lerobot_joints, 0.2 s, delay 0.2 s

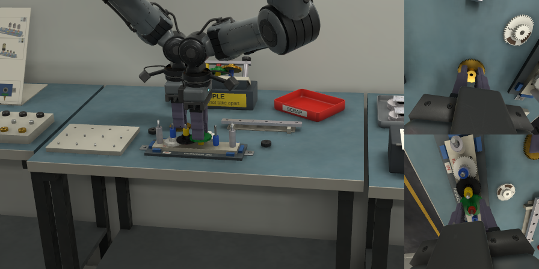R joints 12 6 -43 72 -45 -72 -5, 354 -27 55, 0 0 -100, 100 0 0, 34. L joints 42 -8 -49 14 -36 -43 -20, 498 61 18, 0 0 -100, -100 0 0, 20. Torso joints 685. Base. Camera -1122 -388 693, 89 22 -39, 22 -98 -4
{"right_j1.pos": 11.8, "right_j2.pos": 6.5, "right_j3.pos": -42.6, "right_j4.pos": 72.4, "right_j5.pos": -44.9, "right_j6.pos": -71.9, "right_j7.pos": -5.2, "right_grip.pos": 36, "left_j1.pos": 41.8, "left_j2.pos": -7.7, "left_j3.pos": -49.0, "left_j4.pos": 14.1, "left_j5.pos": -36.4, "left_j6.pos": -42.7, "left_j7.pos": -19.5, "left_grip.pos": 21, "t1.pos": 684.6, "forward.pos": 0.0, "left.pos": 0.0, "turn_left.pos": 0.0}

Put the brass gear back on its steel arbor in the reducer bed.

{"right_j1.pos": 11.0, "right_j2.pos": 6.1, "right_j3.pos": -40.7, "right_j4.pos": 74.3, "right_j5.pos": -46.8, "right_j6.pos": -73.8, "right_j7.pos": -4.7, "right_grip.pos": 36, "left_j1.pos": 41.8, "left_j2.pos": -7.7, "left_j3.pos": -49.0, "left_j4.pos": 14.1, "left_j5.pos": -36.4, "left_j6.pos": -42.7, "left_j7.pos": -19.5, "left_grip.pos": 0, "t1.pos": 684.7, "forward.pos": -0.1, "left.pos": 0.1, "turn_left.pos": 0.0}
